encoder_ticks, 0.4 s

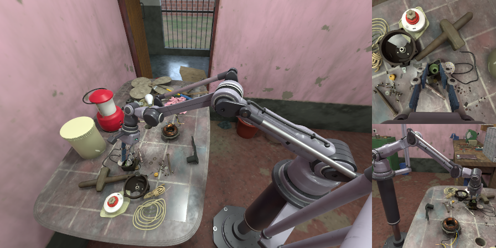R joints -29 69 121 28 87 97, 516 412 792, -17 43 -88, 93 37 0, 28. Camera 64 430 1388, 55 -43 -71, -62 -79 0
1718,2834,3429,2363,3033,3147,28

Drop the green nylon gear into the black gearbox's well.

1723,2698,3413,2363,3035,3143,61
